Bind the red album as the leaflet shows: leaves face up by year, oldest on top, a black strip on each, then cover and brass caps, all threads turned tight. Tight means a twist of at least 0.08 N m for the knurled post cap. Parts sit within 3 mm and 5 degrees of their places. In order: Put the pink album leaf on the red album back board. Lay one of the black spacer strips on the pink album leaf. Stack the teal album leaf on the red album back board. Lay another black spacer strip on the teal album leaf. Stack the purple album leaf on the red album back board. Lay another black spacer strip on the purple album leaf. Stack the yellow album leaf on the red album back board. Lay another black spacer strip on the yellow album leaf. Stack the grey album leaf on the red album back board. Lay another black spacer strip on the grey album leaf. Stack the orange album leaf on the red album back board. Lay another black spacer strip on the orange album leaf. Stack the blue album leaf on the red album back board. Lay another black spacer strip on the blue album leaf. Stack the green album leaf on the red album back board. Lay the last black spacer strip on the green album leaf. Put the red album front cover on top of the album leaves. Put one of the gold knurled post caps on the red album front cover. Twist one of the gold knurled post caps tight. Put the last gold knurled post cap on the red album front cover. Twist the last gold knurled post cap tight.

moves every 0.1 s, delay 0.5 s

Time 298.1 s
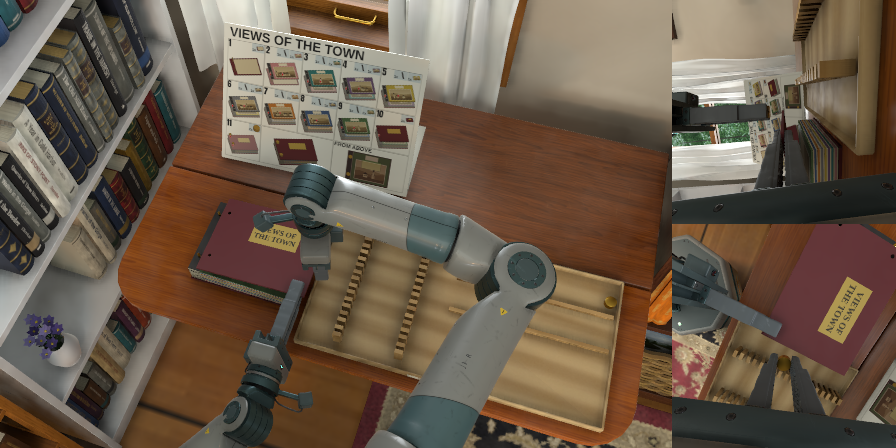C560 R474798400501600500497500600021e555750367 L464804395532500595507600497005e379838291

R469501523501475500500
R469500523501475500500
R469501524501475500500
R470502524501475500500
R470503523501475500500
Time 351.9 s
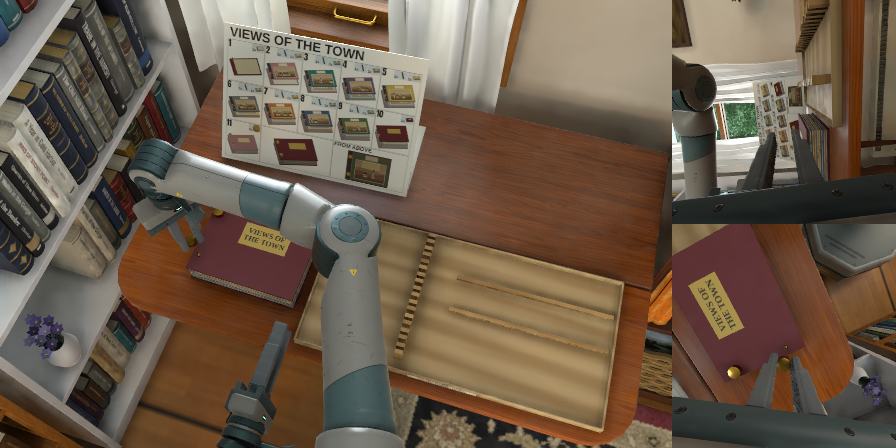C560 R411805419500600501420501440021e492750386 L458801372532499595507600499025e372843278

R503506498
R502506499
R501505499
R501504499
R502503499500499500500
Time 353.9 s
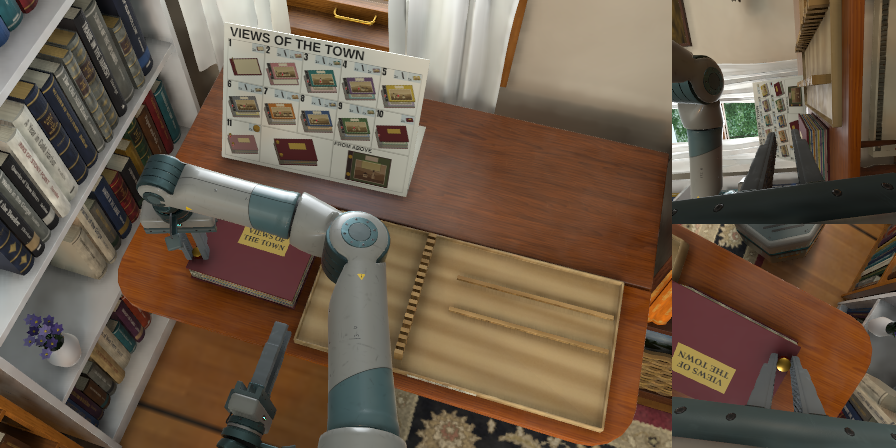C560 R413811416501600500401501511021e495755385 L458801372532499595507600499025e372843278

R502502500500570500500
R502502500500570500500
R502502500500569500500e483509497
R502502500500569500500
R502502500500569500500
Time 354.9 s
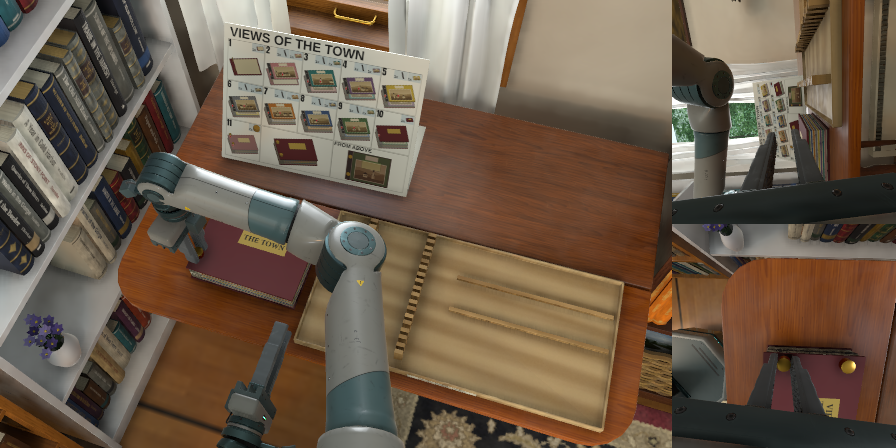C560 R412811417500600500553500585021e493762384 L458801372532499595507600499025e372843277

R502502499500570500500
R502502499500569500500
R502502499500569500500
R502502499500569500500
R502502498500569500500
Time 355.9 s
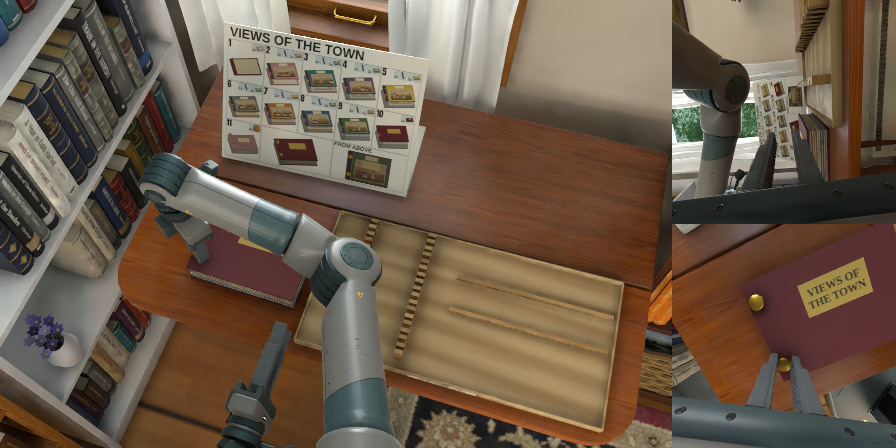C560 R413811417500600501554501416021e490771382 L458801372532499595507600499025e372843277

hold
hold
R501502499500499500510
R501502499500499500507
hold
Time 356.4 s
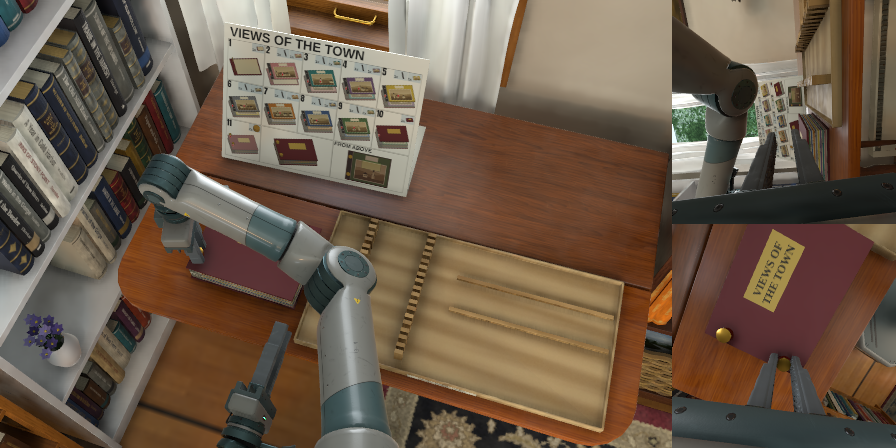C560 R413811416500600501496501400021e488775381 L458801372532499595507600499025e372843277

hold
R501500500500488500500e491484504
R500500500500466500500e500463510
R501499500500446500500e505445514
R502499500499436500500e502449511
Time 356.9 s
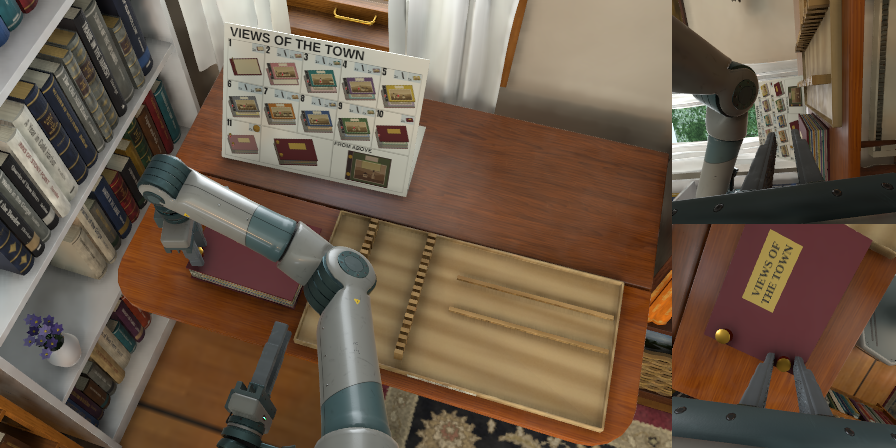C560 R413811416500600501496501400028e488776381 L458801372532499595507600499025e372843277

R502499499499432500500
R501500500499431501500
R501500500499430501500
R502500499499430501500
R502500499500430500500
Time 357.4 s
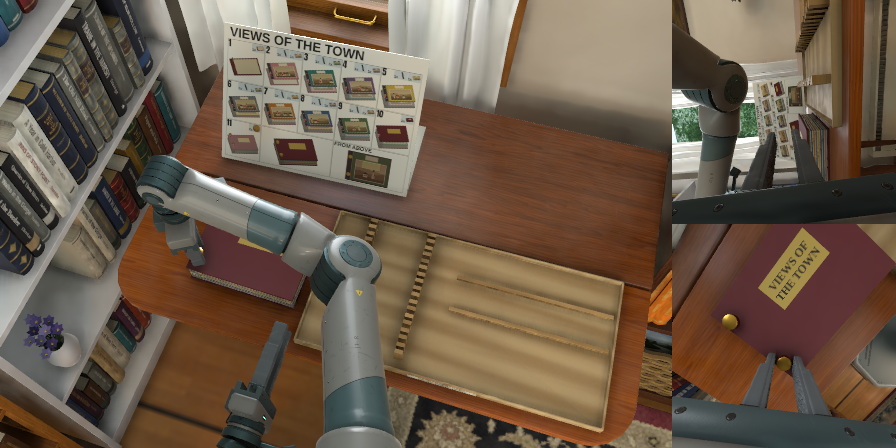C560 R413811416501600501536501407028e493763384 L458801372532499595507600499025e372843278

R501500499500430500500
R501501499500430500500
R501501500500430500500
R501501500500430500500
R501500500500431501500
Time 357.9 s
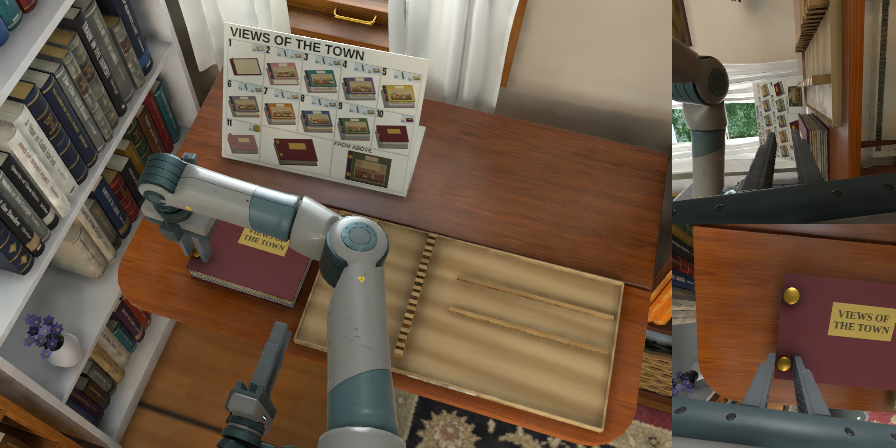C560 R413811416500600500596500472028e495758385 L458801372532499595507600499025e372843278

R501500499500431501500
R502501499500430500500
R502501499500430500500
R501500499500430500500
R501500499499430500500
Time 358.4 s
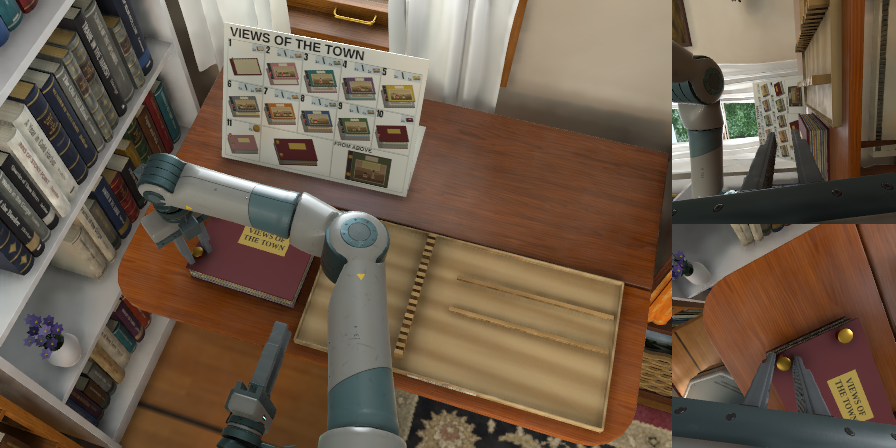C560 R413811416501600500567500575028e495754385 L458801372532499595507600499025e372843278

R501500499500430500500
R501501500500430500500
R502501500500430500500
R502501500500430499500
R502501499500430500500
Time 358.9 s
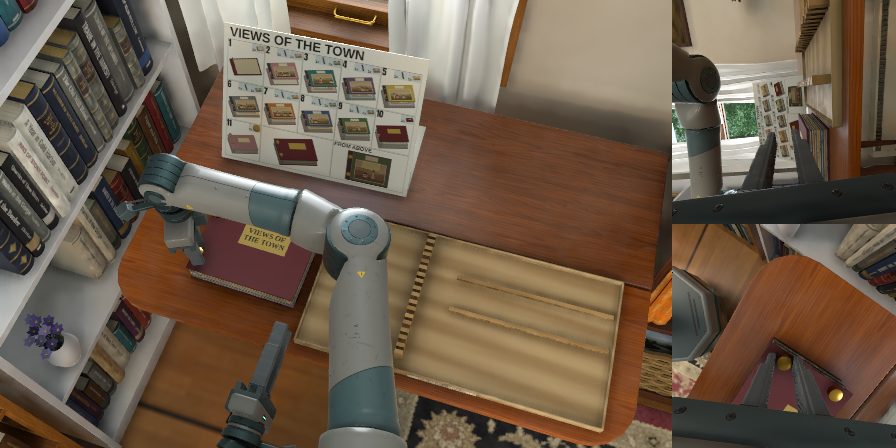C560 R413811416500600500471500596028e496752386 L458801372532499595507600499025e372843278

R501500499500430500500
R501500499500431500500
R501500500500431500500
R501501500500430500500
R502501500500442500500
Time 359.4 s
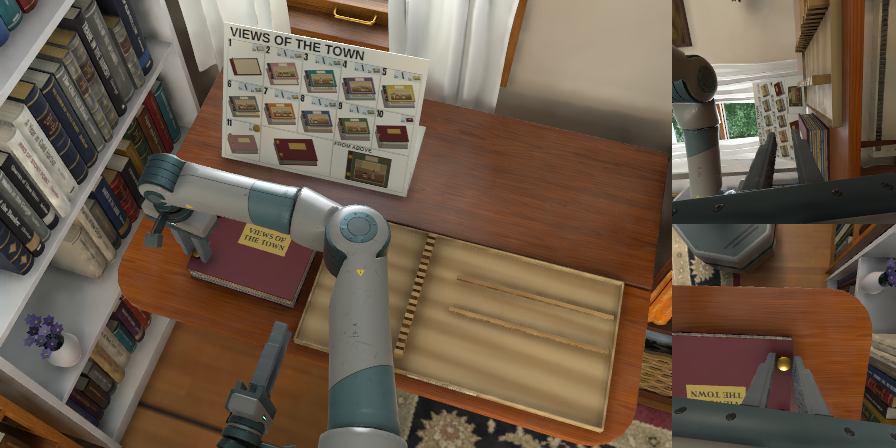C560 R413811416500600500406500535028e496750386 L458801372532499595507600499025e372843278

R502501499500464500500
hold
hold
R501500500500499500472
hold
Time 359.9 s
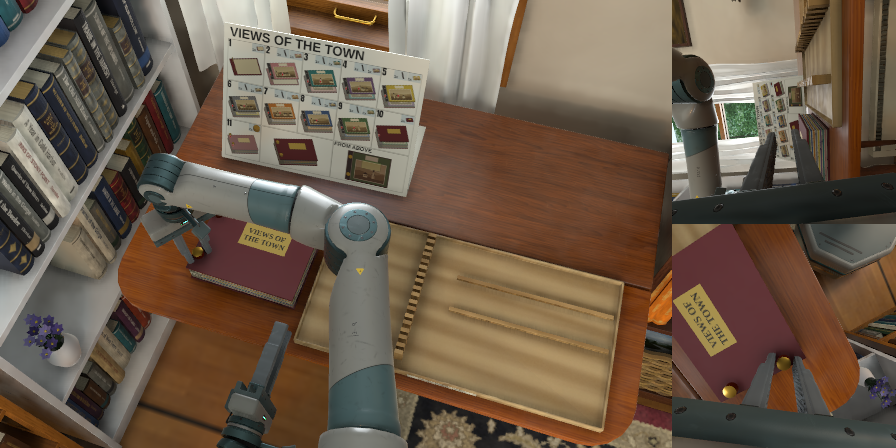C560 R413811416500600500428500431028e496749386 L458801372532499595507600499025e372843278

hold
hold
R501501499500512500500
R501501499500534500500
R501502499500554500500
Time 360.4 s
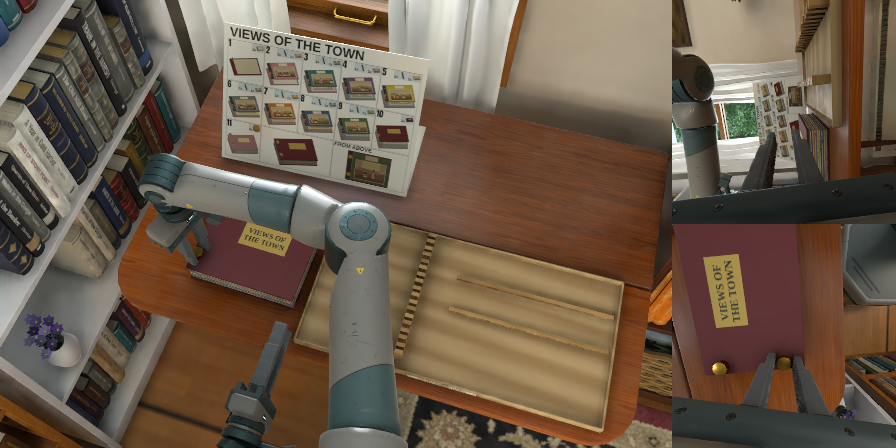C560 R413811416500600500445500417021e496749386 L458801372532499595507600499025e372843278

R501502499500565500500
R501503499500569500500
R501503500500570500500
R502503500500570500500
R502503500500570500500
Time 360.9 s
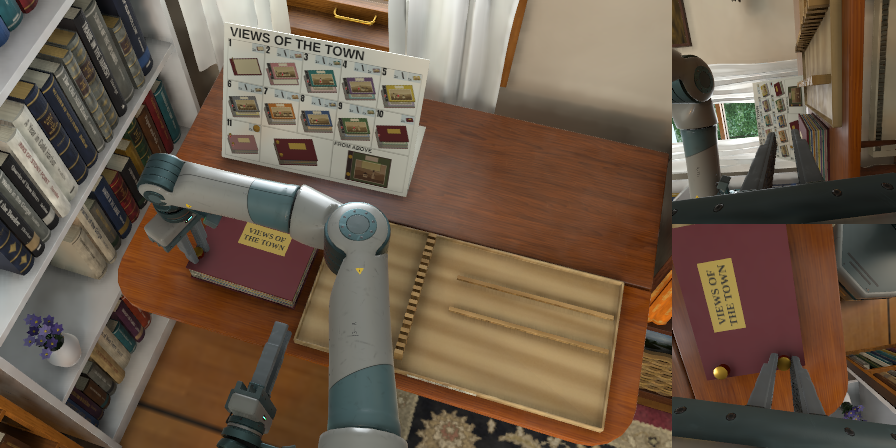C560 R413811416500600500434501425020e496749386 L458801372532499595507600499025e372843278

R502503499500570500500
R502503499500570500500
R502503499500570500500
R502503499500570500500
R502503499500569500500
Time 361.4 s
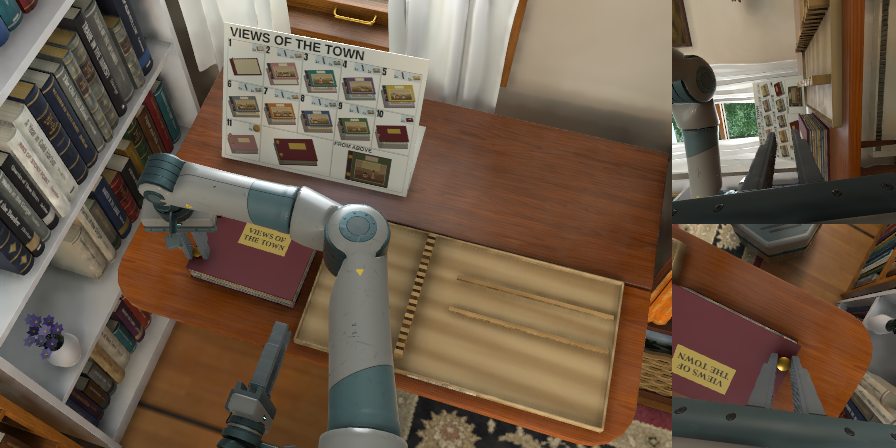C560 R413811416500600500401500514020e496750386 L458801372532499595507600499025e372843278

R502503499500569500500
R502503499500570500500e481507499
R502503499499570500500
R502503499499570500500
R502503499500570500500
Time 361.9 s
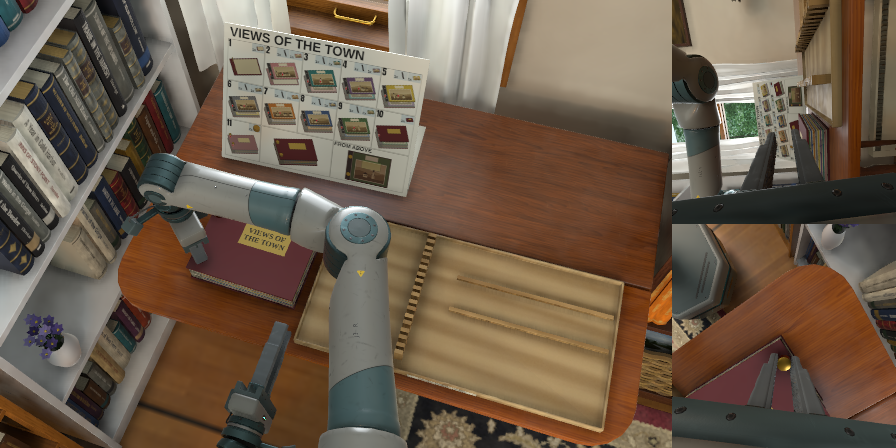C560 R413811416500600500460500592020e496752386 L458801372532499595507600499025e372843278

R502503499500570500500
R502503499500570500500
R502503499500570500500
R501503499500570500500
R501503499500570500500
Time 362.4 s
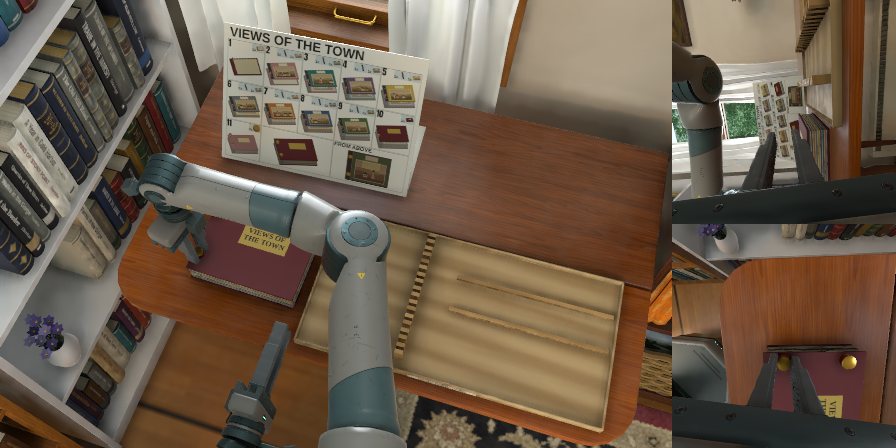C560 R413811416500600500558500582020e496754385 L458801372532499595507600499025e372843277

R501503499500570501500
R501503499500570501500
R501503499500570501500
R501503499500570500500
R501503499500570500500
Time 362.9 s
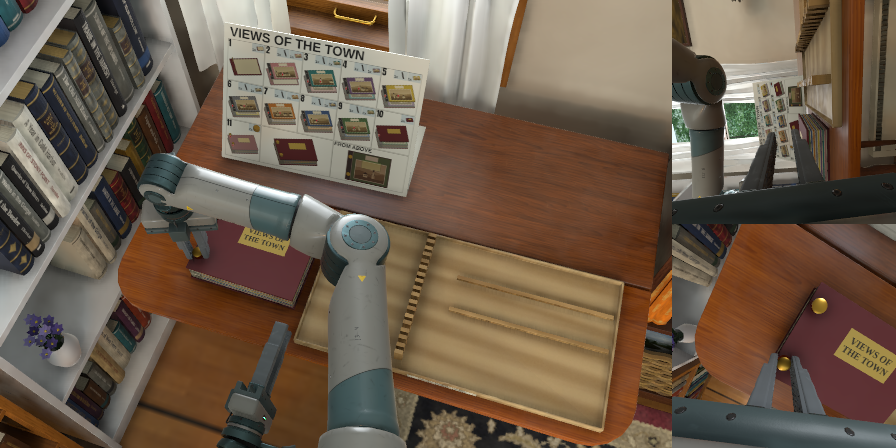C560 R413811416500600501598500483020e495757385 L458801372532499595507600499025e372843277

R501503499500557501500
R501503499500535501500
R501503499500516500500
hold
hold
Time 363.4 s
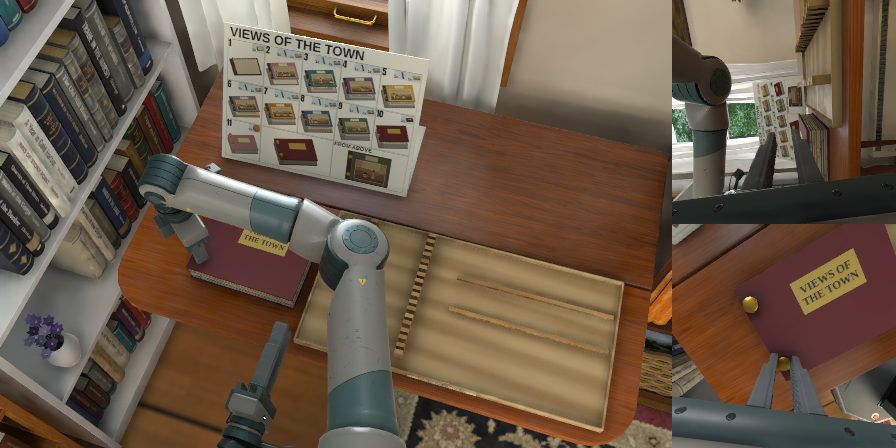C560 R413811416500600501536501407020e494761384 L458801372532499595507600499025e372843277

hold
R501503499500499501510
R501503499500499501507
R501501499500496500500
R502499499500477500500
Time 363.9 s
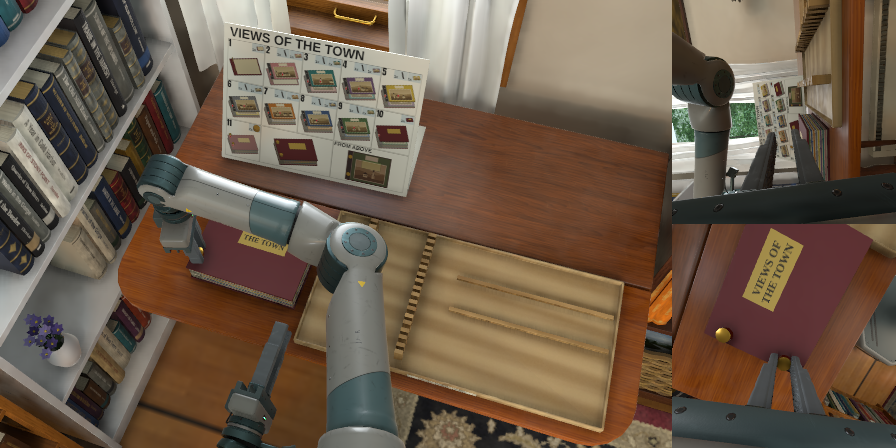C560 R413811416501600501495501400020e494762384 L458801372532499595507600499025e372843277

R501499499500455500500
R502499500500438500500
R501499500500431500500
R501500500500430500500
R501500499500430500500
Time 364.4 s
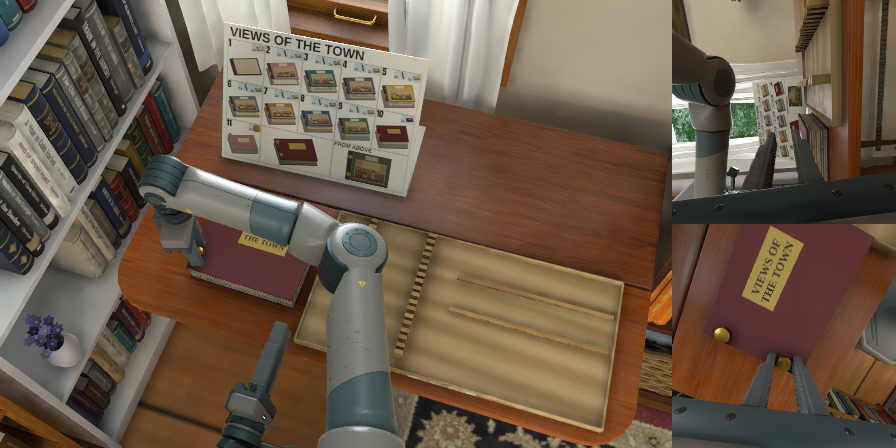C560 R413812416500600501498501400027e494762384 L458801372532499595507600499025e372843277

R502501499500429500500
R502500499500429500500
R501500499500429500500
R501500499500429500500
R501501500500429500500
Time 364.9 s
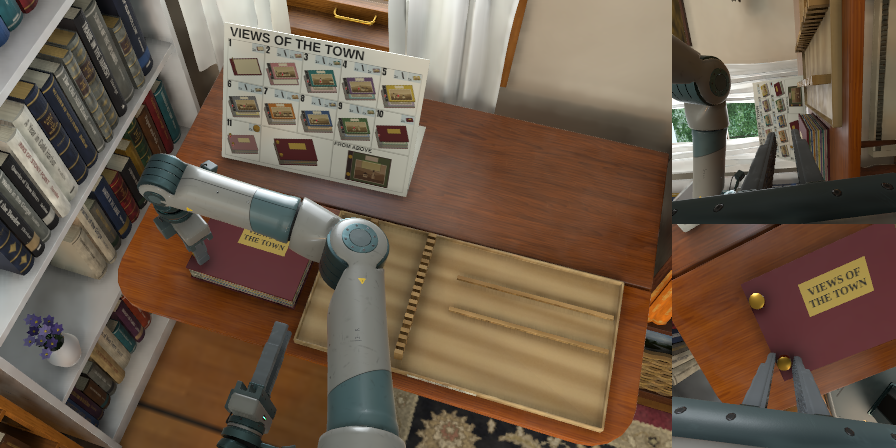C560 R413811416500600501570500429027e495759385 L458801372532499595507600499025e372843277

R501501500500429500500
R501501499500429500500
R501500499500430500500
R502501499499430500500
R502501500499429500500
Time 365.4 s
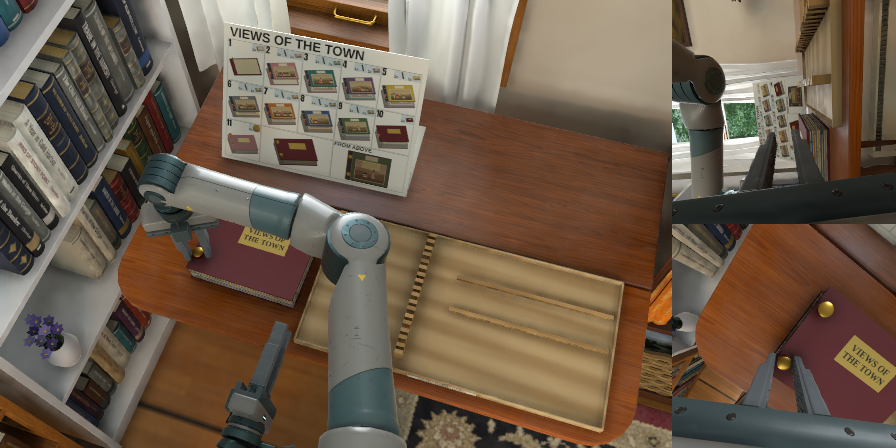C560 R413811416500600500597500525027e495755385 L458801372532499595507600499025e372843277

R501501499500429500500
R501500499500429500500
R501500499500429500500
R502500500500429500500
R502501500500429500500
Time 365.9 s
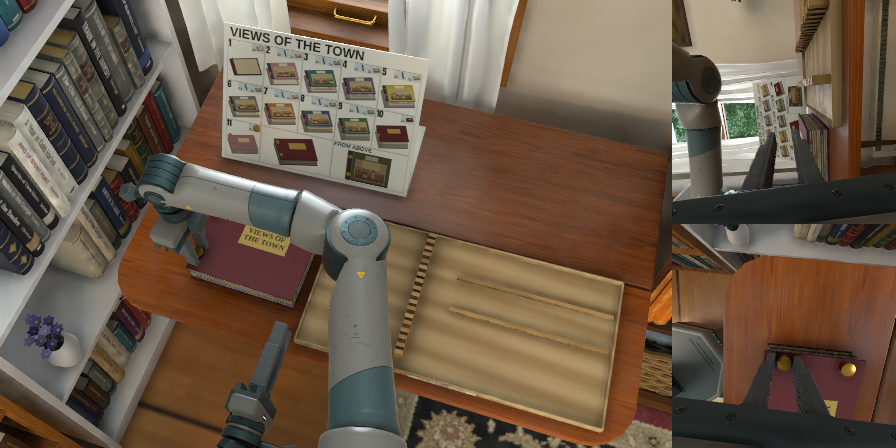C560 R413811416500600500528500596027e496753385 L458801372532499595507600499025e372843277

R502501500500429500500
R501501499500429500500
R501501499500430500500
R501501499500430500500
R501500500500429499500
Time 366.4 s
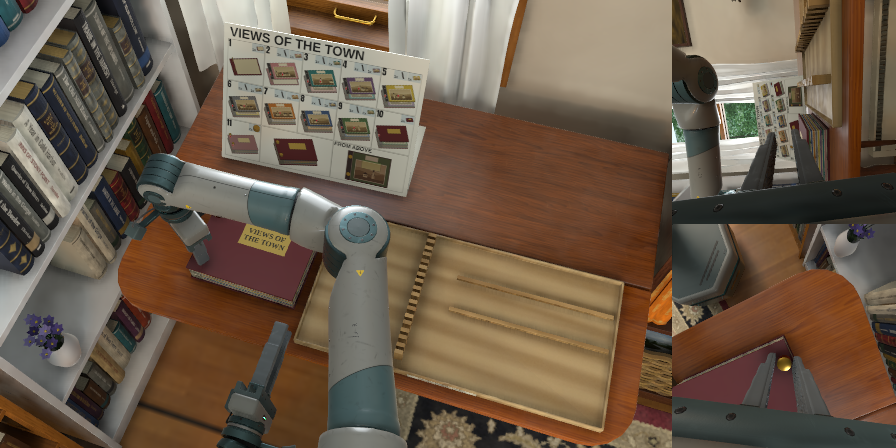C560 R413811416500600500431500573027e496751386 L458801372532499595507600499025e372843277

R501500500500429499500
R501500500500433500500
R502501499500452500500
R502501499
hold
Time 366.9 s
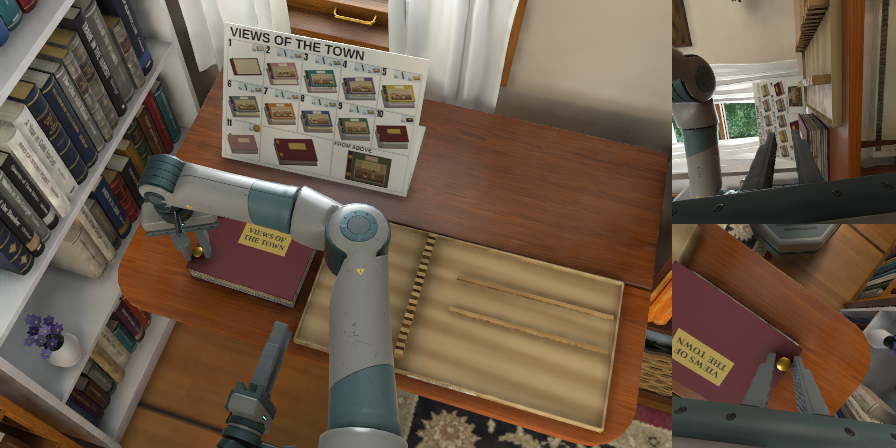C560 R413811416500600501402500478027e496749386 L458801372532499595507600499025e372843277

R501500499500498500472
hold
hold
hold
R501501499500504500500
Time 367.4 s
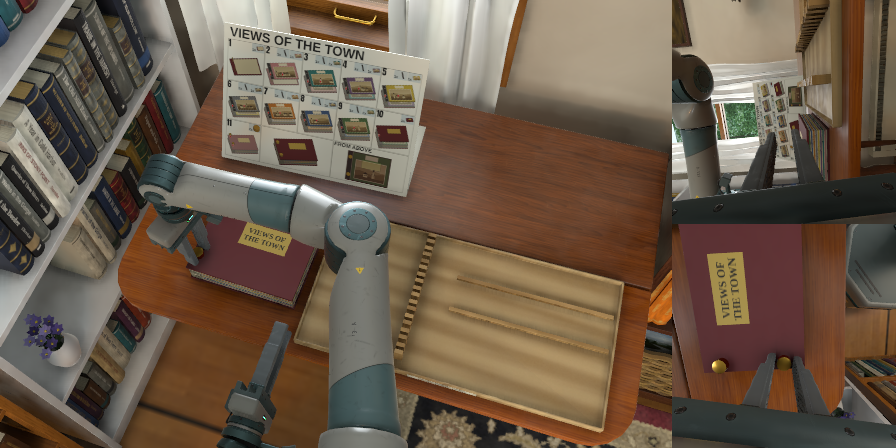C560 R413811416500600501450501414027e496748386 L458801372532499595507600499025e372843277

R501501499500523500500
R501502499500545500500
R501502499500561501500
R501503500500568501500
R501503500500570500500
R502503500500571500500
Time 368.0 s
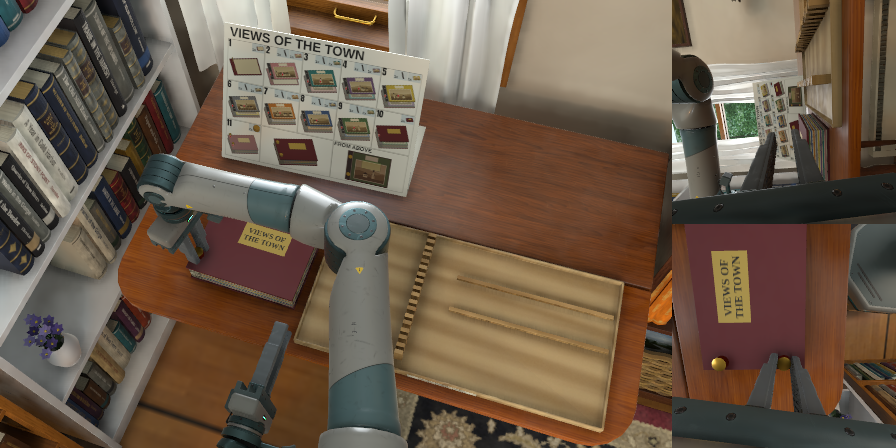C560 R413811416501600501450501413021e496748386 L458801372532499595507600499025e372843277

R502503500500571500500
R502503500500571500500
R502503500500571500500
R502503499500571500500e483507499
R502503499500571500500
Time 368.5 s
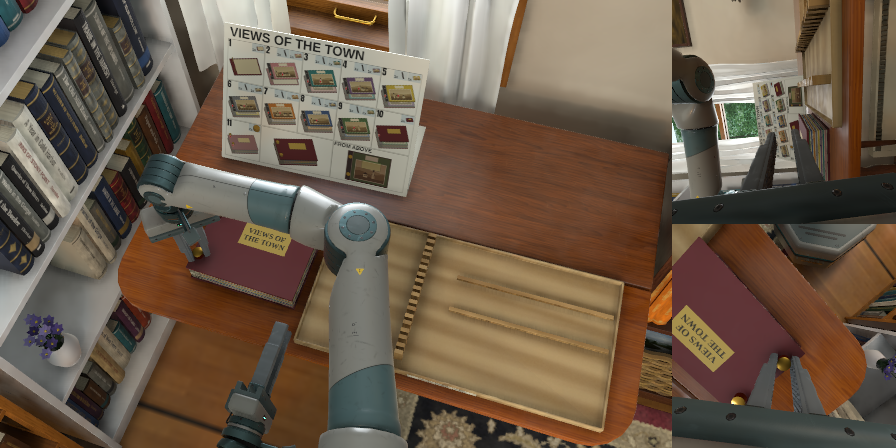C560 R413811416501600500401501487021e496749386 L458801372532499595507600499025e372843277

R502503499500571500500
R502503499500571500500
R502503499500571500500
R502503499500571500500
R502503499500571500500
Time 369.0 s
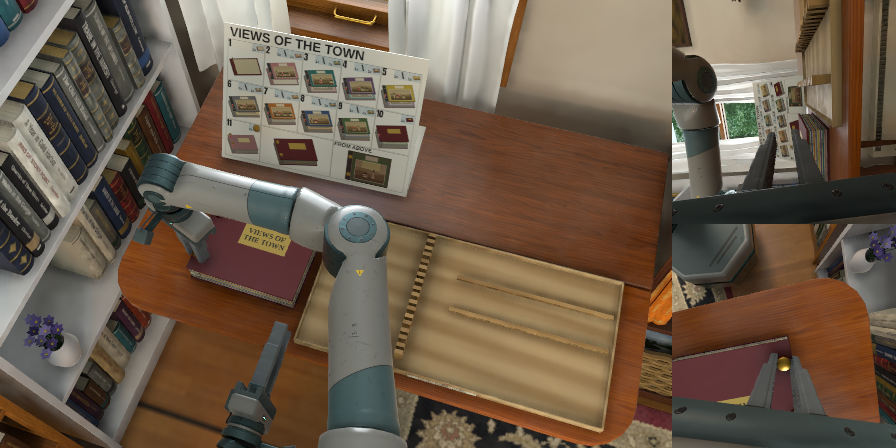C560 R413811416500600500430500572021e496751386 L458801372532499595507600499025e372843277

R502503499500571500500
R502503499500570500500
R502503499500570500500
R502503499500571500500
R502503499499571500500
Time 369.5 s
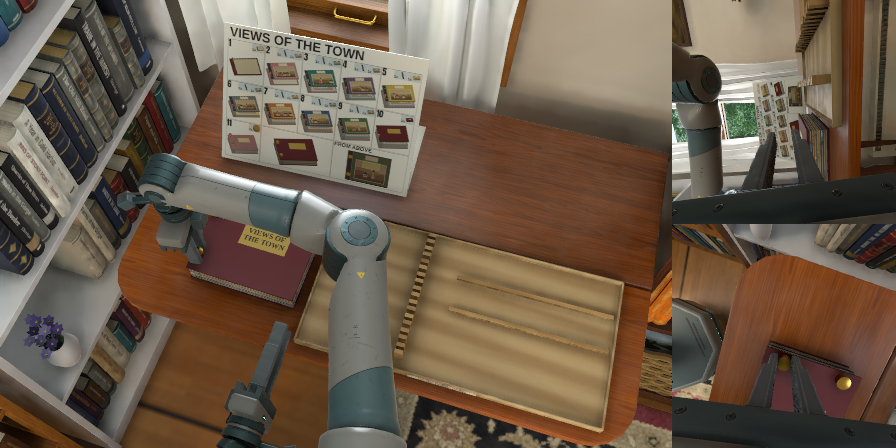C560 R413811416500600500527500596021e496754385 L458801372532499595507600499025e372843278

R502503499500571500500
R501503499500571500500
R501503499500571500500
R501503499500571501500
R501503499500571501500
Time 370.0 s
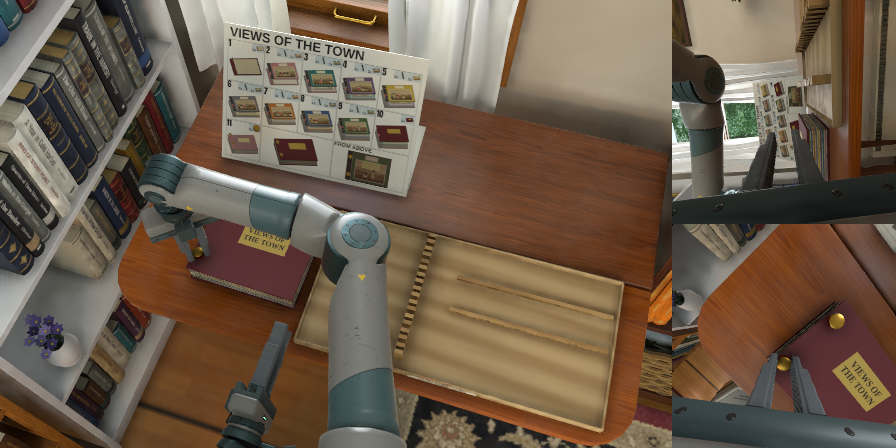C560 R413811416500600501597500526021e495756385 L458801372532499595507600499025e372843278

R501503499500571500500
R501503499500567500500
R501503499500548500500
hold
hold
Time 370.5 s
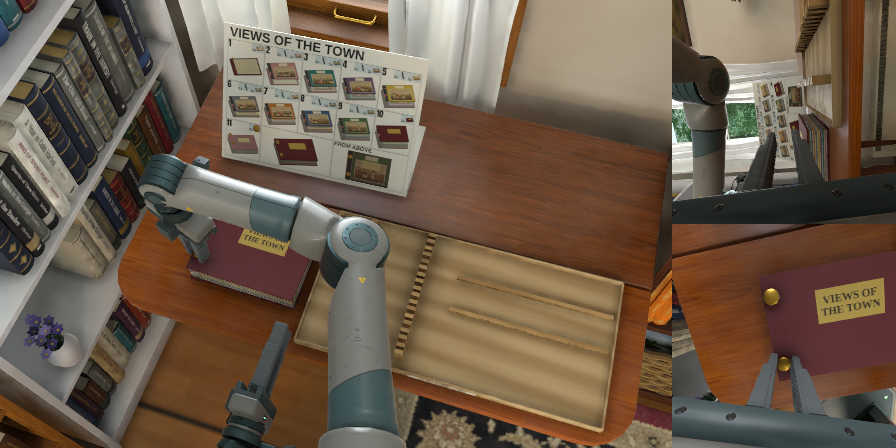C560 R413811416500600501564501423021e495759385 L458801372532499595507600499025e372843278

hold
hold
hold
R501503499500500501510
R501503499500500501507
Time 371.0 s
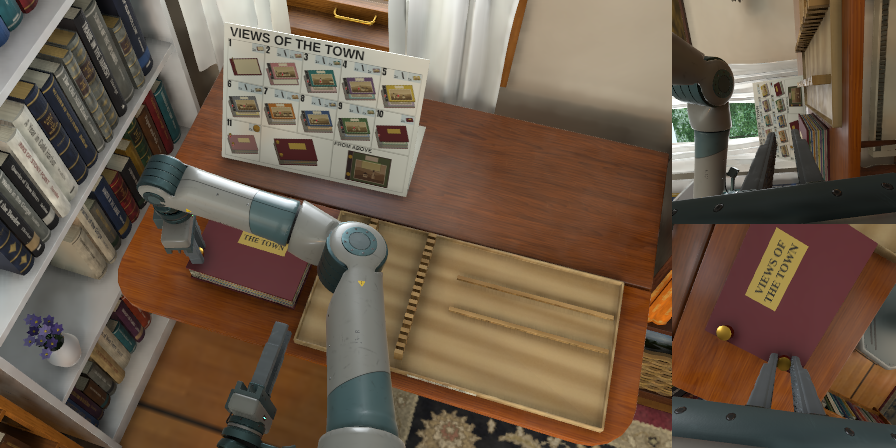C560 R413811416501600501497501400021e494761384 L458801372532499595507600499025e372843278

hold
hold
R502499499500487500500
R502499499500465500500
R501499500500445500500
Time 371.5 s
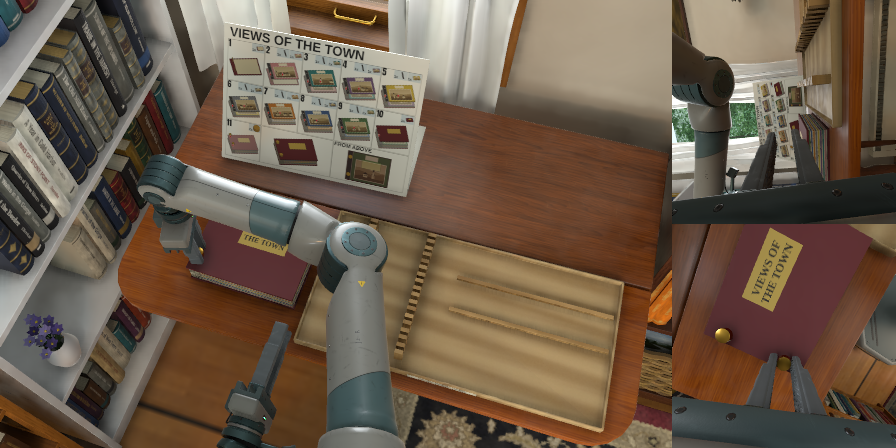C560 R413812416500600501495501400031e494761384 L458801372532499595507600499025e372843278

R501499500500434500500
R501499500500431500500
R502500499500430500500
R502501499500429500500
R501501500500429500500
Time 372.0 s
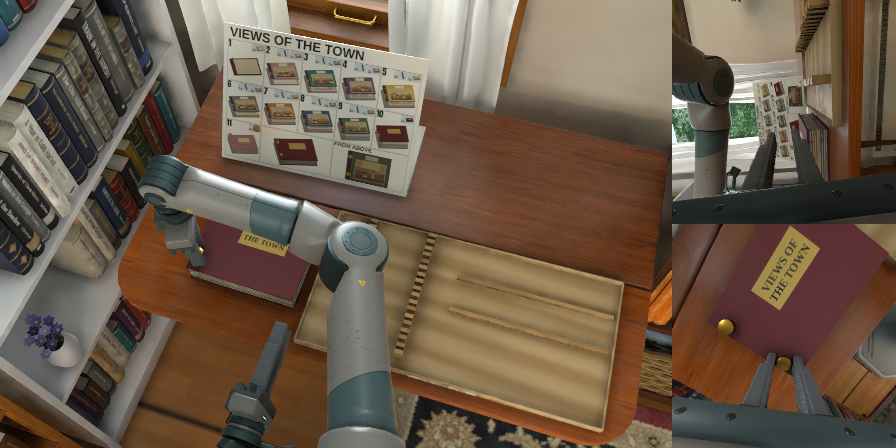C560 R413812416500600501518501402028e494761384 L458801372532499595507600499025e372843278

R501500500500429500500
R501500499500429500500
R501501499500429500500
R501501499500429500500
R501500499500430500500
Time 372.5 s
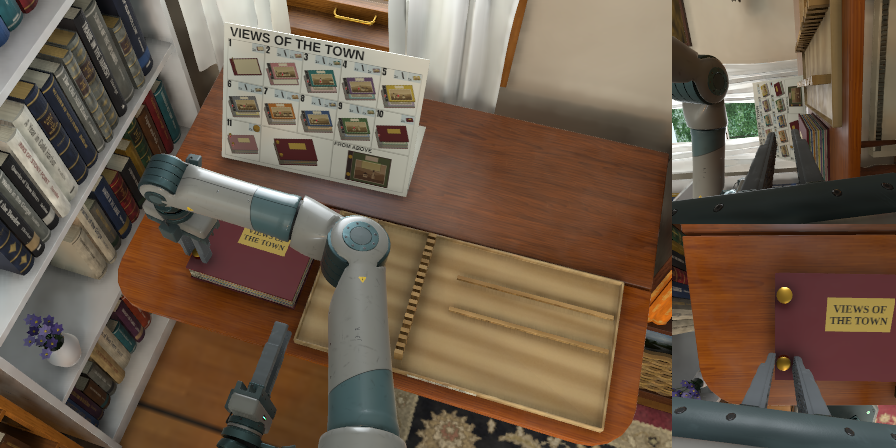C560 R413811416500600500593500463028e495758385 L458801372532499595507600499025e372843278

R502500500500430500500
R502501499500429500500
R501501499499429500500
R501501499499429500500
R501500500500429500500
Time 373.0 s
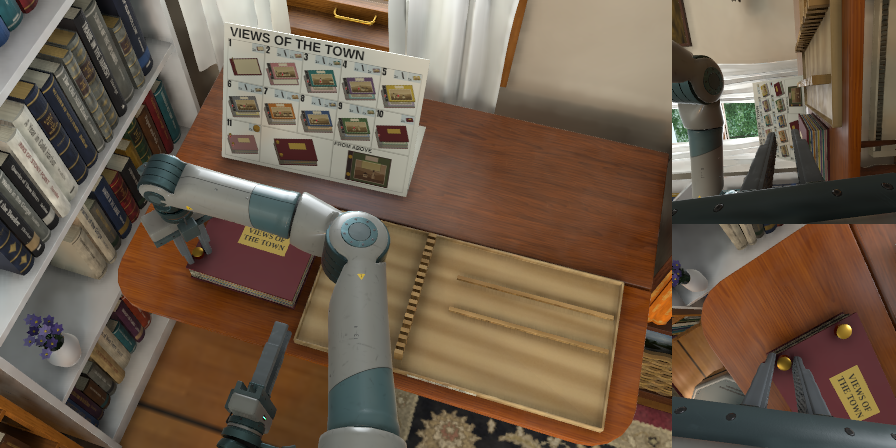C560 R413811416500600500579500562028e495755385 L458801372532499595507600499025e372843278

R501500500500429500500
R502500500500429500500
R502501499500430500500
R502501499500430500500
R501501499500429500500
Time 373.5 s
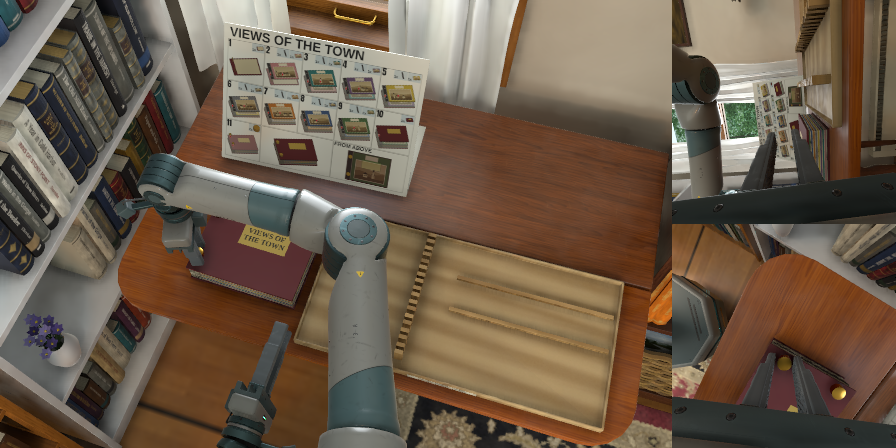C560 R413811416501600500487500599028e496752386 L458801372532499595507600499025e372843278

R501500499500429500500
R501501499500429500500
R501501500500429499500
R502501500500429499500
R501500500500429500500
